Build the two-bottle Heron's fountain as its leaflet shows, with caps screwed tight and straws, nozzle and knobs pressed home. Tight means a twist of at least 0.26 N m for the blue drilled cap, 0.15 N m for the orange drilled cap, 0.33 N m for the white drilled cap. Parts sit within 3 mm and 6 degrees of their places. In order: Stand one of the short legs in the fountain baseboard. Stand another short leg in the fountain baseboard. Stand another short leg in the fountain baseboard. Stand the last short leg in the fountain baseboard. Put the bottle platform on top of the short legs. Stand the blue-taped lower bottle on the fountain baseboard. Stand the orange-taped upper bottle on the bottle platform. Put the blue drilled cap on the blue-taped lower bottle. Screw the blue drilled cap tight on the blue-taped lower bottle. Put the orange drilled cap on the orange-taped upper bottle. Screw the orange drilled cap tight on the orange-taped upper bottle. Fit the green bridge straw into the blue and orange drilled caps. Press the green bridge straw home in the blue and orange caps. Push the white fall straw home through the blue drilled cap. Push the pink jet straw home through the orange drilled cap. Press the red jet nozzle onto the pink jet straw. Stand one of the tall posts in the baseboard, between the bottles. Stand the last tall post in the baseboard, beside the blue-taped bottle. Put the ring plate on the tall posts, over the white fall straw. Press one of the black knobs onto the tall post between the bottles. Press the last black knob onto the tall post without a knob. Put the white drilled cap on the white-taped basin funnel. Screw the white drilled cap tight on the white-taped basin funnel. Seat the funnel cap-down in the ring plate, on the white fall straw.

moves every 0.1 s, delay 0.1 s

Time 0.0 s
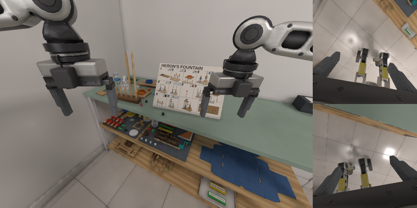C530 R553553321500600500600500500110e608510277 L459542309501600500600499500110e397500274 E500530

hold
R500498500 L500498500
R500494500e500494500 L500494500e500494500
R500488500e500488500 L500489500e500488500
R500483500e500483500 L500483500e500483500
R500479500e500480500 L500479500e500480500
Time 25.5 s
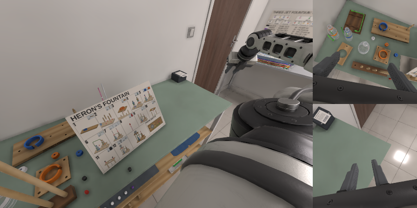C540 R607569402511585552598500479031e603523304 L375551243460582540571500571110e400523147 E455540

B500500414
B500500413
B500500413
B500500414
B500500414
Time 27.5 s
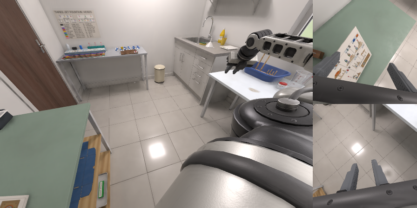C540 R607569402511585552598501479031e604523303 L375551243460582540571500571110e400523148 E455540

B500500442
B500500445
B500500448
B500500451
L499500499 B500500454
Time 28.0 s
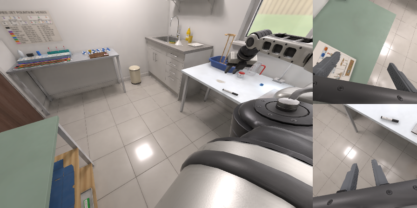C540 R606569402511585552598500479031e604523303 L375551243460582540571500571110e399523149 E455540

B500500457
R499500501 B500500461
B500500464
B500500468
B500500472
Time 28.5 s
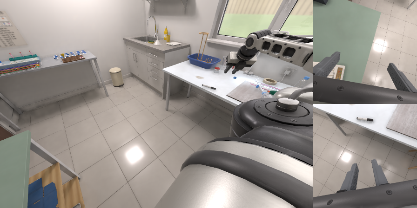C540 R606569402511585552598500479031e604524302 L374551242460582540571500571110e399523149 E455540

B500500476
B500500479
B500500483
R499500501 L500500499 B500500487
B500500491
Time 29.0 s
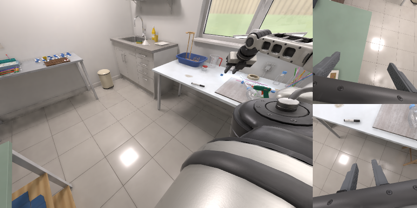C540 R606569402511585552598500479031e605523302 L374551242460582540571500571110e398523150 E455540

R499500500 B500500495
B497500499
B487500500
B472500500
B458500500
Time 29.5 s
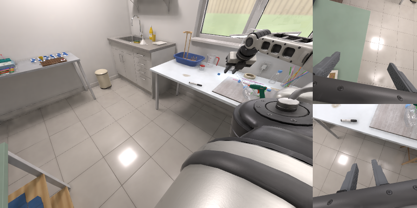C541 R606569402511585552598500479031e605523302 L374551242460583540571500571110e398523151 E455540

B450500500
B447500500
L500500500 B451500500
B461500500
B475500500
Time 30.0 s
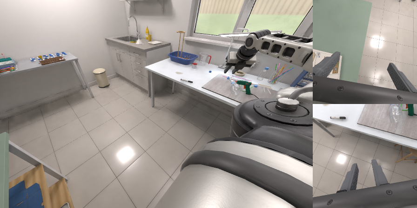C540 R606569402511585552598501479031e603524304 L374550242460582541571500571110e396524152 E455540

hold
B500500506
B502500517
B501500528
R500499499 B500500538
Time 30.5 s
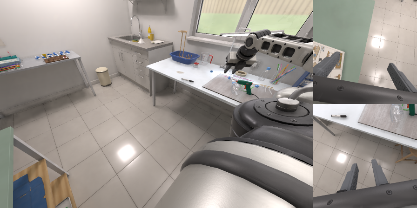C541 R606569402511585552598500479031e606523300 L374551242460582540571500571110e397523151 E455540

L500500499 B499500547
R498500501 B499500556
L500500499 B500500563
B500500569
L499500500 B500500573
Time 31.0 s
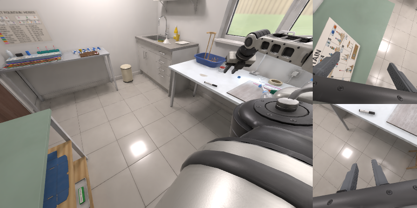C540 R605569402511585552598500479031e607524299 L374550242460582541571500571110e396524153 E455540

R499500500 B500500576
L500500499 B500500578
B500500578
B500500576
B500500572
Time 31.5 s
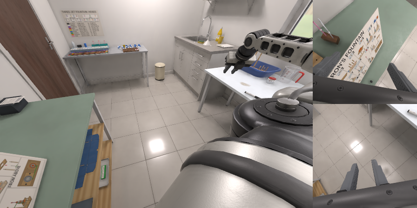C540 R605569402511585552598500479031e608524299 L374551241460582541571500571110e396524153 E455540

B500500567
R501500500 B500500560
B500500553
L500500501 B500500544
R501500500 B500500535
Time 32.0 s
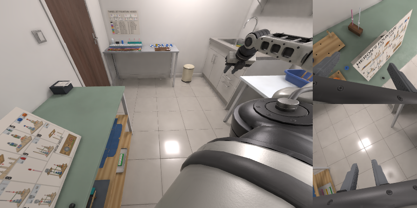C540 R605569402511585552598500479031e607523300 L374551242460582541571500570110e397524152 E455540

B500500524
R501500499 L501500501 B500500513
R502500499e501504499
hold
hold
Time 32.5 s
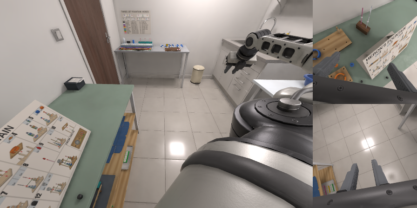C540 R606569402511585552598500479031e605524302 L375550242460582541571500571110e398524150 E455540

hold
hold
E505501
E522501
E548502
E579503
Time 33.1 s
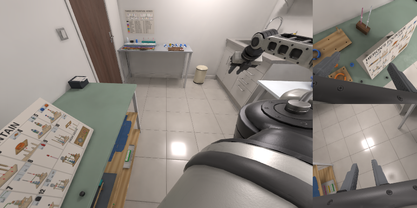C541 R614569397513585551597500474031e609524296 L375550248462582542574500567110e394523155 E458540

E608504
E632504
E649505
E658505
E658506
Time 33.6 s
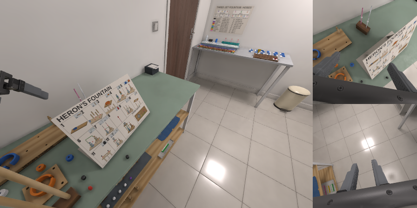C542 R693568294542585533562500421031e628524218 L413550320495582557600500509110e372523235 E495542

E650505
E634505
E611504
E582503
E549501
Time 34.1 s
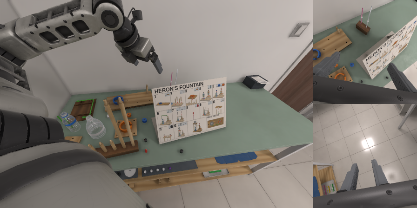C543 R686568146553585496491500400031e586523134 L499549356535582545579500438110e411522322 E538543

hold
hold
hold
hold
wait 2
R494497511500498500500 L492507497500509499460
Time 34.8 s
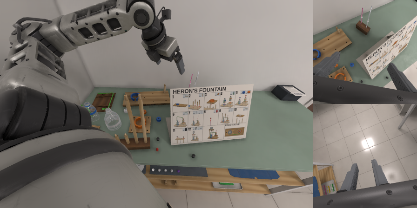C544 R675568124552585489479500402031e574523125 L515549356540582540571500429110e423522332 E545543

R488493524500496500500 L482514493500518499460
R482489533500495499500 L471521490500522499460
R479488539500494499500 L465526487500524499464
R479488542500494499500 L462530486499525498500
R479488542500494500500 L461530486499525498500e471532456
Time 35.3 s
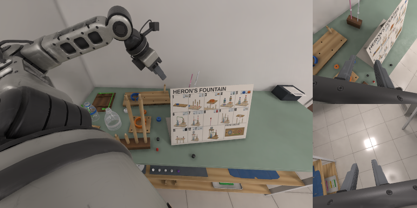C544 R668563138554584493486500401031e569521122 L503558351552581526545499411034e408534320 E545543

R478488543500494500500 L460530486500525499500e479528459
R478488544500494500500 L460529485500525499500e484523462
R478488544500495500500 L459530486500525499500e488518466
R478488543501495500500 L459530486500525499500e492514472
R478488544501494499500 L459530486500525499500e495510478
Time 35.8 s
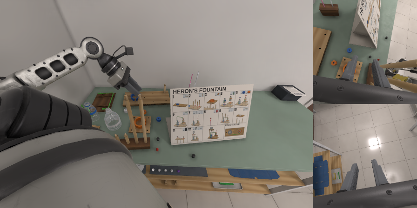C544 R656557161555583498497500400031e566519122 L481574343561579498500497400034e397549298 E545543

R478488544500494499500 L459530485500525499500e496507482
R478488543500494500500 L459531485500524499500e497504486
R479488543500494500500 L459531485500524499500e498502491
R479488543500494500500 L459531485501525499500e499500495
R479488543500494500500 L459532485501525499500
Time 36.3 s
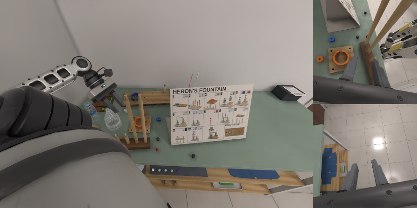C544 R643550185556583504508500400031e573520125 L458591335556578470456498410034e394552288 E545543

R481489538500494499500e529510516 L460533484500526499500e498489504
R484491531500495499500 L464533484500526499500e498487507
R491495518501497500500 L477529484501521500500
L490524485501515500500
R500500500500499500500 L497514490500509500500
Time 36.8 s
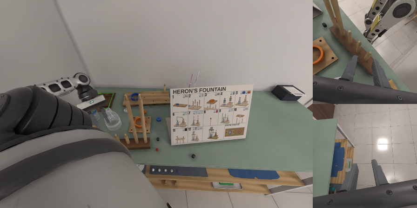C544 R634545203557582510517500401031e587524132 L439609326539577449421500439034e394549289 E545543

hold
hold
hold
L505508495501499500500
L509516489
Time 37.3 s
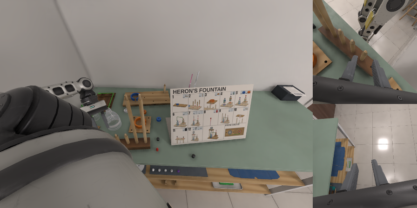C544 R634545203556582510518500402031e587524132 L439612324535577446416500446034e394549290 E545543

L511519486
L510520486
L508518488e501508495
L506513491
L503506495
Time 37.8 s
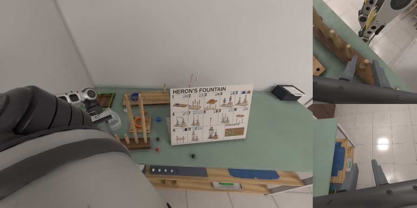C544 R634545203556582510518500402031e586524132 L444622317535577447416500445034e394551288 E545543

hold
L500500500
hold
L500500500500500500466
hold
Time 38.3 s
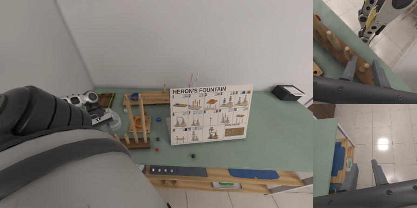C544 R634545203556582510518500402031e586524132 L444624316535577447417500445033e394552287 E545543

hold
hold
L500498500
L500490501500499500500
L502479503502497500500
L507471512506489499500
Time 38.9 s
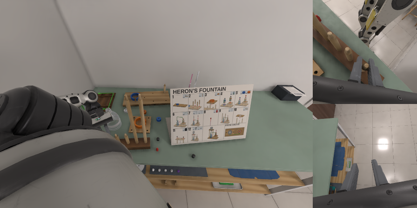C544 R634545203556582510518500402031e586524132 L444622316536577447417500444014e394552286 E545543

L512467523509481498500
L516466533510478497500e499505486
L519467539510479497500e501508494
L521469542509479496500e503507504
L522472544507479495500e503505510
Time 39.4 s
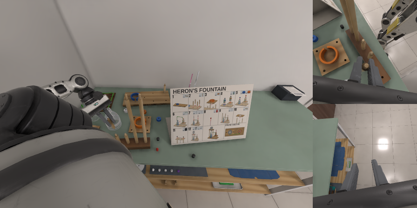C544 R634544203556582510518500402031e587524132 L451604330551582474439513422014e393552279 E545543

L523475546506479494500e504504516
L523478548506478494500e505504518
L522482549505478494500e505501520
L522485549504479494500e506499523
L523490550503479494500e507498525
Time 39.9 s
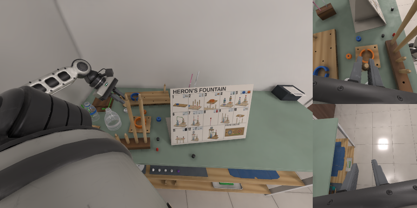C544 R634544203556582510518500402031e587524132 L463591355563577506476527407014e395553288 E545543

L523493551502478494500e509496528
L523498551501478493500
L522502551500478493500
L521506550499479494500
L520510549498479495500e518465540
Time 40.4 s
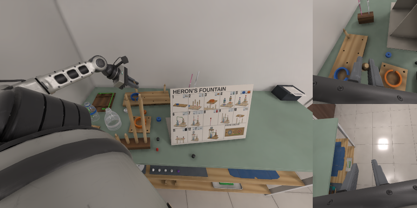C544 R634545203556582510518500402031e586524132 L476588383564569534519529406014e400549305 E545543

L519515548496478495500e526458545
L519520546495478495500
L519524545494479495500
Re501500500 L517527543494479496500e547490538
Re500499500 L516531541493478497500e549503532
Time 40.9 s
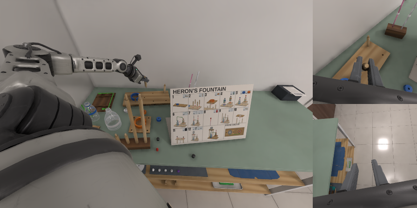C544 R634544203556582510518500402031e586524132 L487596409554566552557517419014e417532328 E545543

L515537537491478498500e553513528
L512538534490478499500e556515523
L509538529490479499500
L505533518492483500500
L501527508494489501500
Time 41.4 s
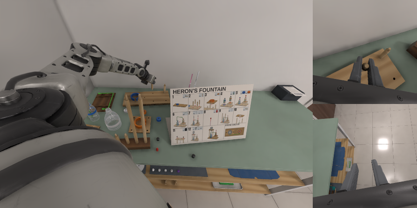C544 R634545203556582510518500402031e586524132 L495614428535573559585502447014e445538342 E545543

L498515503496494501500
hold
L499501500
hold
hold
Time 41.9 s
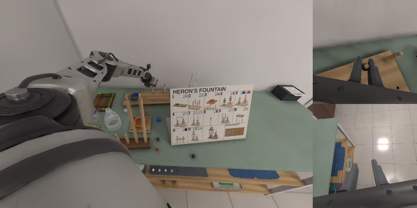C544 R634545203556582510518500402031e586524132 L495621431528577557590500456014e453543343 E545543

L499501500501501500500
L498502501
L499503501
L500503500
L500504500
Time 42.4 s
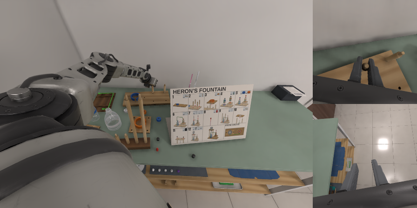C544 R634545203556582510518500402031e586524132 L495622431529577558590500455014e453544343 E545543

L499506500
hold
L499502499
L501501499500500501500
L502501500
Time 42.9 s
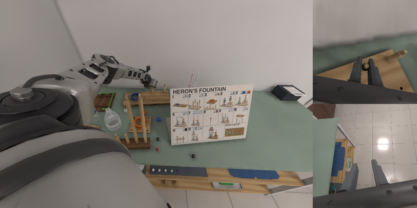C544 R634545203556582510518500402031e586524132 L495624431528576558590500456014e453545342 E545543

L501501501
L499501502
L499501501
L500502500
L500502500
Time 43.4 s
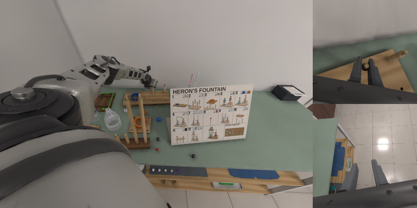C544 R634545203556582510518500402031e586524132 L495624431528577558590501456014e454546343 E545543

hold
L500500500
hold
L500501500
L500505500
L500508500
L500506500
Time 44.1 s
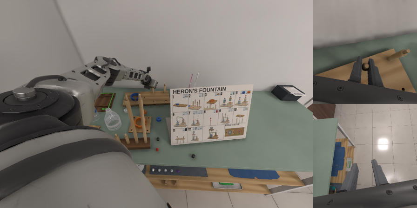C544 R634545203556582510518500402031e586524132 L495626431528577558590501455014e455547342 E545543

hold
L500502500500500500500
hold
L500502500500500500517
hold
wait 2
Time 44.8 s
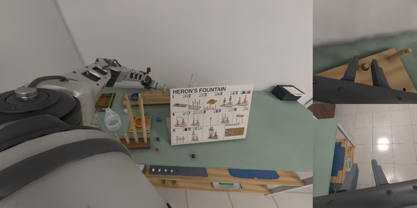C544 R634545203556582510518500402031e586524132 L495627431528577558590501456031e456548342 E545543

hold
hold
L495488492500500500503
L490476481500501500500
L485471470499508501500e450471493
L485471463499517501500e441481483
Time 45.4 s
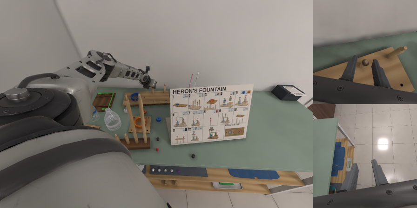C544 R634545203556582510518500402031e586524132 L493622427528576558589501455034e449540342 E545543

L482473459500523502500
L481478453499526502500
L481481450499527502500
L480483449499526502500
L478487448499526502500
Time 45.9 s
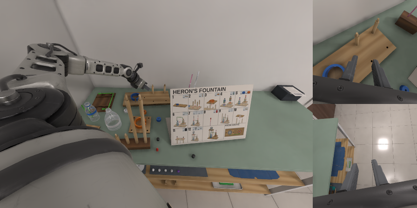C544 R634545203556582510518500402031e586524132 L483609404546578542564503423034e419534330 E545543

L478489448499526502500e468499467
L478490448499526502500e472502466
L477492448499526501500e475503467
L476494447499526501500e478501467
L476496446499527502500e482500470
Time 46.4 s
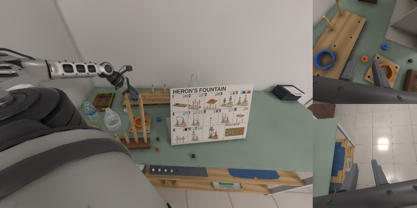C544 R634544203556582510518500402031e586524132 L471603376556581517522504403034e402533312 E545543

L476497447499527502500e484501469
L475500447499526502500
L475502446499526502500
L475504446499527502500
L476508447499527502500
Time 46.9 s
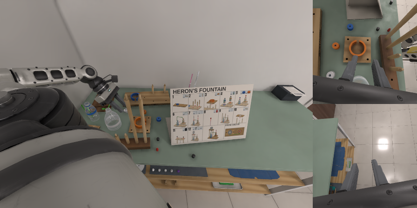C544 R634544203556582510518500402031e586524132 L458603347554583489474503403034e393533295 E545543

L479513450498527502500
L487517460499523502500e498498495
L496519473499517502500e500501504
L500512486499510501500e501501507
L500504496e501501503
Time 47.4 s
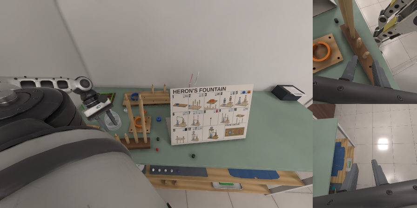C544 R634544203556582510518500402031e586524132 L450610324541585466436501423034e391531289 E545543

hold
hold
L504509498
L509519495
L511523492
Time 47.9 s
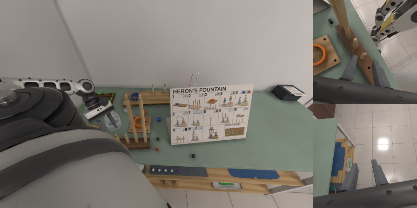C544 R634544203556582510518500402031e586524132 L450612322540585465433500425034e392531290 E545543

L510523491
L509519492501500500500
L507514494
L504508496
hold
